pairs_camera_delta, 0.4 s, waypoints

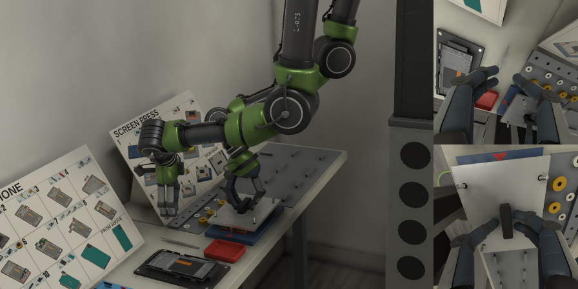R 76 158 1626, 5 93 37, -88 -14 46, 24, tips 0 -20 145, 12 21 147, -12 21 147. L -114 169 1557, 8 93 36, 19 -37 91, 23, tips 0 21 146, 12 -20 147, -12 -20 147. Base. Camera 1599, -8 -93 -36

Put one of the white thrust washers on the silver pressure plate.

R: position x=-1 y=-11 z=-4 grip=+2 thumb thumb_x=+0 thumb_y=-1 thumb_z=+0 index index_x=+0 index_y=+0 index_z=-1 middle middle_x=+0 middle_y=+0 middle_z=+0 | L: position x=+0 y=+0 z=+0 grip=+1 thumb thumb_x=+0 thumb_y=-1 thumb_z=+0 index index_x=+0 index_y=+0 index_z=+0 middle middle_x=+0 middle_y=+0 middle_z=+0 | base forward=+0 left=+0 turn_left=+0.0
